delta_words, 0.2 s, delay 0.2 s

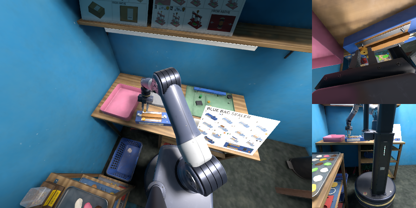R -88 721 434, -10 90 -43, 98 1 -21, 23. Base. Head 14 56. Camera 1605, 0 83 56, 100 0 0

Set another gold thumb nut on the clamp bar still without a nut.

R left 1 down 2 tipaway 0 close 23 B500500500
